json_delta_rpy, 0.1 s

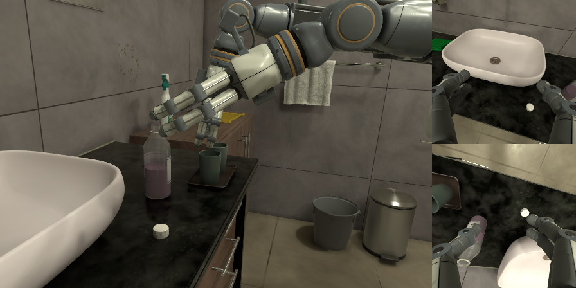R 726 -86 188, 22 2 -98, -3 100 2, 71, tips 0 -45 146, 12 43 147, -12 43 147. L 758 134 280, 88 -5 -48, -5 -100 1, 104, tips 0 61 145, 12 -60 146, -12 -60 146. Camera 699 568 356, 0 -96 -27, -100 -1 3

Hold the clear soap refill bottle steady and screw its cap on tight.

{"right": {"position": {"x": 9.2, "y": 12.7, "z": -13.2}, "rotation": {"roll": 0.3, "pitch": -0.9, "yaw": 0.1}}, "left": {"position": {"x": 11.2, "y": -2.1, "z": -4.5}, "rotation": {"roll": -0.4, "pitch": -3.9, "yaw": -0.1}}}
